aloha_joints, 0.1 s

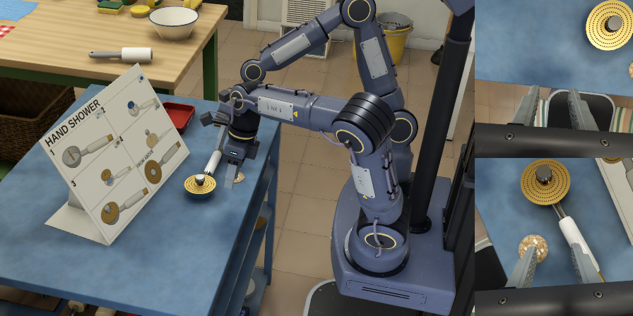R joints -16 27 0 100 7 40 122, 494 -31 71, 19 46 -87, 92 -38 0, 44. L joints -2 13 23 102 -34 71 -144, 427 169 134, 15 9 -98, 2 -100 -9, 36. Torso joints 370. Base. Camera 131 1280 1030, 20 -78 -59, -97 -25 1
[-0.027, 0.229, 0.408, 1.785, -0.591, 1.245, -2.512, 0.33, -0.285, 0.477, -0.004, 1.737, 0.125, 0.703, 2.122, 0.40, 0.370, 0.000, 0.000, 0.000]

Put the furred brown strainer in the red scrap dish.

[-0.008, 0.077, 0.391, 1.913, -0.584, 1.213, -2.436, 0.33, -0.418, 0.434, -0.082, 1.841, 0.095, 0.573, 2.347, 0.40, 0.369, 0.000, 0.000, 0.000]
